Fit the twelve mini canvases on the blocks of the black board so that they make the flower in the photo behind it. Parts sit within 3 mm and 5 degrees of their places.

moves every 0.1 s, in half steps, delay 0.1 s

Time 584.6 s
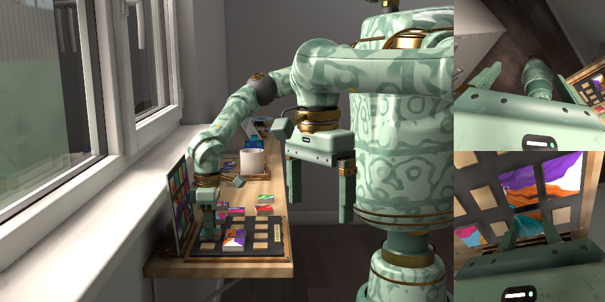C512 R483618549500600500488500401049e523530599 L530566434500600500452500587110e593513399

R501504501
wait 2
R503504500500500500510
R503502500500500500507
hold
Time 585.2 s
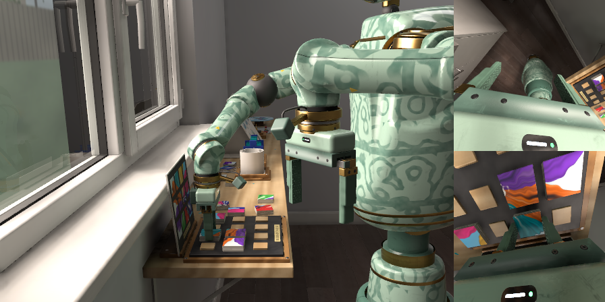C512 R483618549500600500488500401059e523530599 L530566434500600500452500587110e593513399

R500494500
R500484500
R500472500
R500456503500502500500
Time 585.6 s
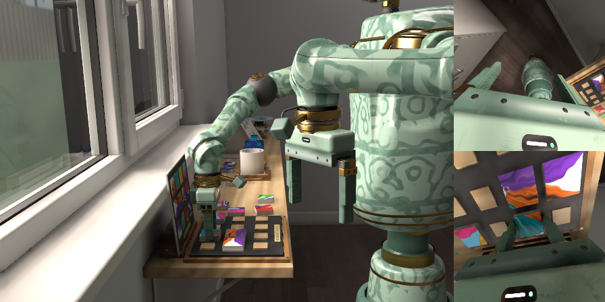C512 R483616549500600500488500401056e523528600 L530566434500600500452500587110e593513399

R501446510500506500500
R504460526500518500500
R509480546500532500514
R510494574500550500500
